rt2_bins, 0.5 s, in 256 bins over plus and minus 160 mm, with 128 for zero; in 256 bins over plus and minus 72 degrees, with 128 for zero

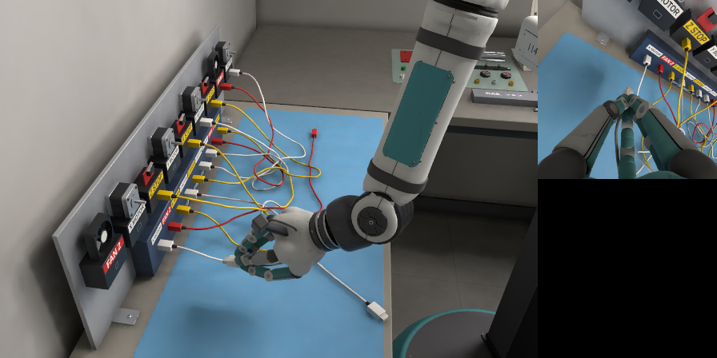R 683 116 100, 71 -38 -60, -60 -76 -23, 4, tips 0 -7 150, 8 0 150, 4 10 152, -7 10 148, -10 -3 149. Camera 723 708 688, -10 -80 -59, -99 14 -1

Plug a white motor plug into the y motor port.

0 113 119 136 123 124 146 255 128 128 128 128 128 128 128 128 128 128 128 128 128 128 128
